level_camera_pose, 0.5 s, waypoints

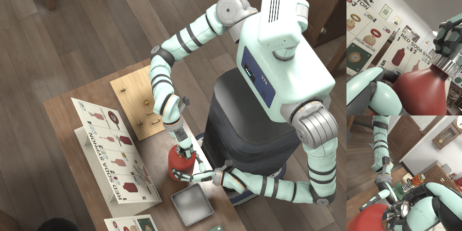R 63 1426 510, 0 100 -1, 52 -1 -85, 34, tips 18 17 104, 18 62 105, 3 65 104. L 71 1530 494, -64 9 76, 76 0 65, 81, tips 13 11 103, 17 -90 103, 3 -90 105. Base. Camera 1677, 2 91 40, 100 -2 0
R516856378500600499552499415034t500500500i500500500m500500500 L518882374436509576576500565081t500500500i500500500m500500500 B500500500

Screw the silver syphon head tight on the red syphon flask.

R516857377500600499552499415019t507538483i499478494m501486497 L518882374434508575575500566074t501476503i500520504m501514501
